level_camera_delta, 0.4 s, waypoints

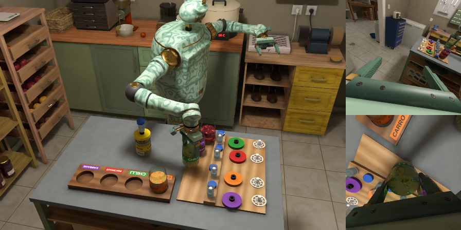R 50 987 1113, -1 100 0, -55 -1 84, 80. L 579 859 1862, 13 34 -93, -99 -1 -14, 110. Base. Camera 1125, -2 58 82, 100 3 0

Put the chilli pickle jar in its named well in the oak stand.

R423380479499545500490 L500500501 B500500500
